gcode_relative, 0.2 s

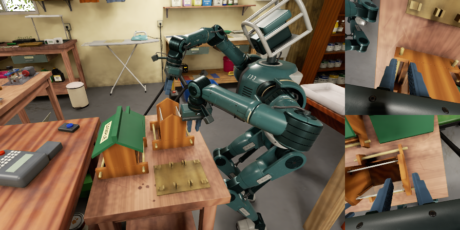R 510 97 215, 25 6 -97, 24 -97 0, 36. L 386 272 122, 7 -25 -97, 97 25 0, 22. Base. Camera 412 920 560, 8 -86 -50, -100 -8 -2

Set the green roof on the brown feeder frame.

T1 G91 G1 X0.0 Y-0.1 Z3.7
T2 G91 G1 X-1.4 Y3.9 Z42.1
